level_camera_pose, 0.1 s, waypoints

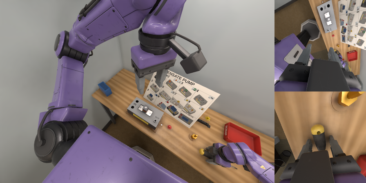R 437 676 25, 0 100 0, 42 0 91, 56. L 40 219 189, 2 100 -1, 91 -1 41, 56. Base. Camera 689, 0 80 60, 100 0 0
R609669256500600500542500591056 L510555297502600499591499541056 B500500500

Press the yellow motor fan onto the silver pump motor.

R610659257499600500542500591056 L502560302502600499586499550056
